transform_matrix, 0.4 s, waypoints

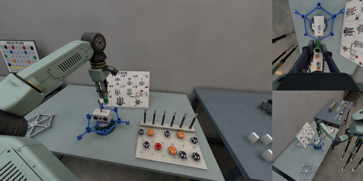R 698 32 276, -1 0 -100, 91 -41 -1, 22. Base. Camera 242 -22 581, 81 -21 -55, -25 -97 0
matrix: 0.409 0.913 -0.009 0.698 0.913 -0.409 -0.001 0.032 -0.005 -0.007 -1.000 0.276; gripper: 0.022
base: 0.000 0.000 0.000

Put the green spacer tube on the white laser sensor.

matrix: 0.395 0.918 -0.001 0.724 0.918 -0.395 -0.002 0.074 -0.002 0.000 -1.000 0.293; gripper: 0.000
